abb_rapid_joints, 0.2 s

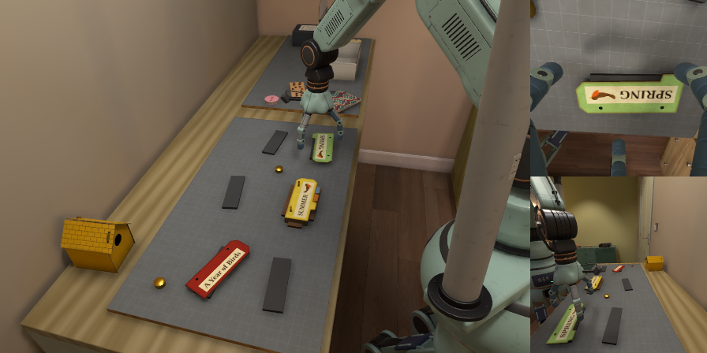R joints -5 38 94 0 40 75, 523 47 77, 1 1 -100, 35 -94 0, 126, tips 0 -71 147, 61 36 147, -61 36 147. Torso joints 286. Base. Camera -254 610 690, 70 -35 -63, -48 -88 -5
MoveAbsJ [-4.8,38.2,94.4,-0.4,39.7,74.8], vmax, fine, tool0;
g_MoveTo 126.3;
Set_thumb [0.0,-71.3,146.8];
Set_index [61.4,35.6,146.8];
Set_middle [-61.5,35.8,146.9];
Set_torso [285.8];
Set_base [0.0,0.0,0.0];

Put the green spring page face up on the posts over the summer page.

MoveAbsJ [-4.8,39.2,94.3,-0.4,38.8,74.7], vmax, fine, tool0;
g_MoveTo 125.9;
Set_index [61.4,35.1,146.7];
Set_middle [-61.7,36.0,146.8];
Set_base [0.1,0.0,0.0];
